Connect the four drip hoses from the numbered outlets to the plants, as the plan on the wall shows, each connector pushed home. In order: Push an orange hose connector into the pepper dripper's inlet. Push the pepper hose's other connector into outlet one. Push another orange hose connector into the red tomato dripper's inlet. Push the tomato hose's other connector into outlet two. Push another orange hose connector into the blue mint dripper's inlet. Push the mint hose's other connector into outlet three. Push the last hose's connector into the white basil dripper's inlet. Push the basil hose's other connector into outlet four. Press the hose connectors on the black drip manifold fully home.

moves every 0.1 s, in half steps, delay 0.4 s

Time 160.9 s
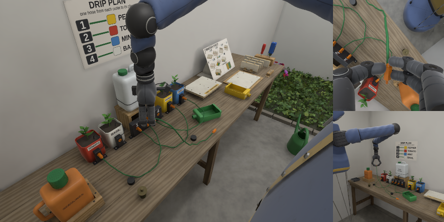C538 R481617388499600500498500400005t500484658i515509660m485514660e564494445

R456564532500528500500t500520487i500482489e472556501
R460574527502522501500e470564501
R465576524502518501500t500521487i500481489e475558500
R467578523501514503500
R470578522501512503500i500481488
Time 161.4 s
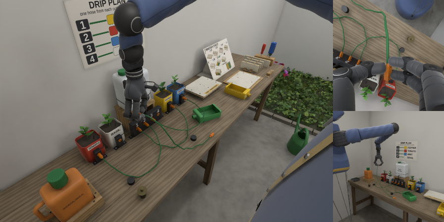C538 R471621396500600499466499406005t500484658i515509660m485514660e560492443

R472578522501512503500
R470578522502512501500e482578498
R469578524502512501500e477576493
R470580522502512501500
R470576522500512500500
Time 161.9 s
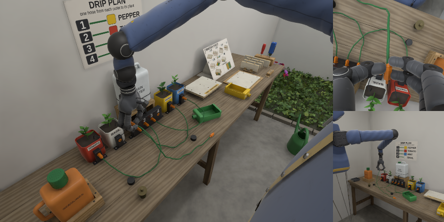C538 R461644404500600499450499413005t500484658i515509660m485514660e551511442

R470580522499512497500
R470576522497510497500
R472574522497510497500e463558473
R472566522497508497500e464548469
R472560520497506497500
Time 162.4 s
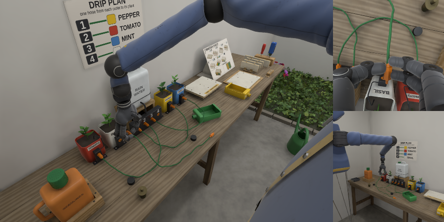C538 R452666411502600498441500420005t500484658i515509660m485514660e543529438

R475556519497506495500
R475554517
R478544516500504500500
R481538513
R489520507
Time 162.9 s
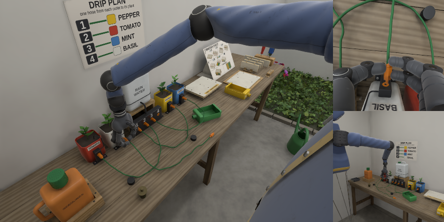C538 R446683417506600493435499424005t500484658i515509660m485514660e535540432

R496504501502500501500
Rt500520488i500482489
Rt500517490i500484491m500485492
Rt500515491i500486492m500486493
hold
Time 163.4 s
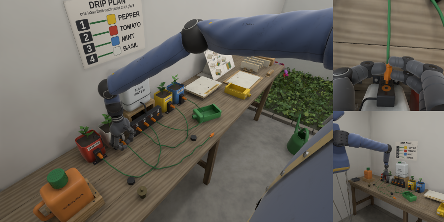C538 R441693421507599492433499426005t500484658i515509660m485514660e528550425

hold
hold
hold
hold
hold
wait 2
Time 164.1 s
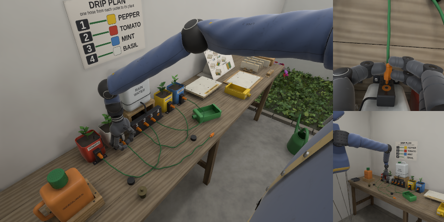C538 R441693421507599493433499426005t500484658i515509661m485514660e528550425

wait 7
R500498500
R497500501502498501500
R492500504
R490498505
R491496508
R491496508
R489496507
R484496511t500517489i500484490m500484491
R478494516t500519488i500482489m500483490
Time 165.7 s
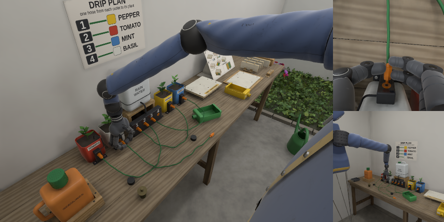C538 R440693423507600494434500425005t500484658i515509661m485514660e527550424

R474494521t500521486i500480488m500481489
R474494521
R480494517502500501500t500522486
R481492519
hold
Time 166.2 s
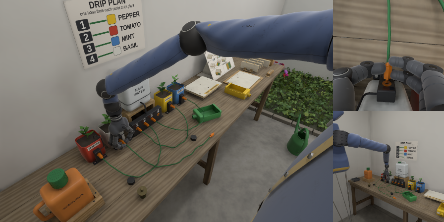C538 R438693424507600493434500425005t500484658i515509660m485514660e525552422

R487494515
R490496511
R492496510
hold
hold
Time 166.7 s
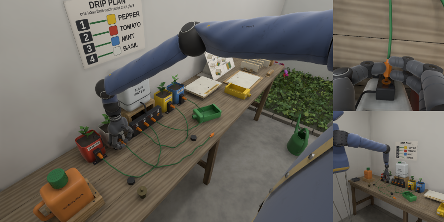C538 R438693424507600494434500425005t500484658i515509661m485513660e525552421

hold
hold
hold
hold
R506498496
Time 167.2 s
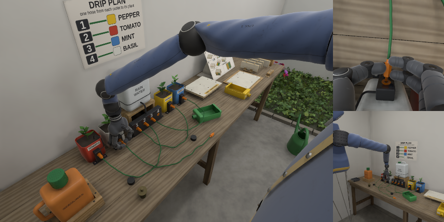C538 R438693424507600494434500425005t500484658i515509661m485513660e525551422

R521502482e517498514
R533516469500500500500e520504517
R535524465503500503500
R528528471504502506500
R519532479
R510532489503500503500
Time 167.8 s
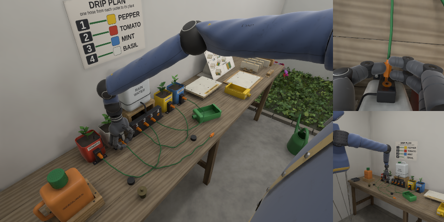C538 R441695422506600494434500425005t500484659i515509661m485513660e529551425

R502528494504500506500
R501516498504500506500t500515490i500488491m500488492
R503504499503500505500t500501497i500504497m500502497
Rt500490501i500515500m500511500
R501504496t500488503i500516501m500512501
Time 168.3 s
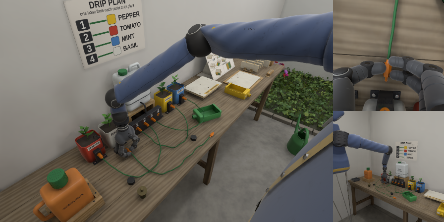C538 R446703417503600497434500425005t500484659i515509661m485513660e533555427

R499500496502500501500t500488502i500514501m500510501
Rt500494501i500507501
Rt500496501i500501500m500502500
hold
hold
